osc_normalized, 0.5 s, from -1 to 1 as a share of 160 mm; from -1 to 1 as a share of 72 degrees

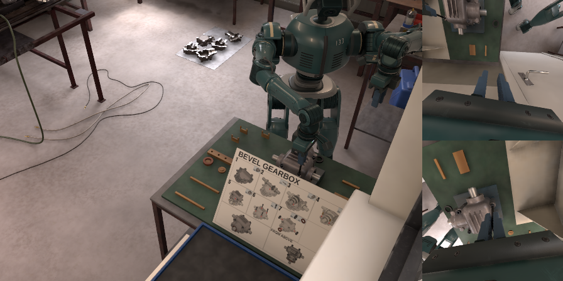R 621 -147 1077, -1 0 -100, 80 -60 -1, 6. L 522 99 1258, 0 0 -100, -70 71 0, 22. Base. Camera 1645 -454 2157, -72 -1 -69, 0 100 -1

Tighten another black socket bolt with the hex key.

[0.004, 0.001, -0.005, 0.000, 0.002, 0.000, 0.63, 0.000, 0.000, 0.000, 0.000, 0.000, 0.000, 0.60, 0.000, 0.000, 0.000]
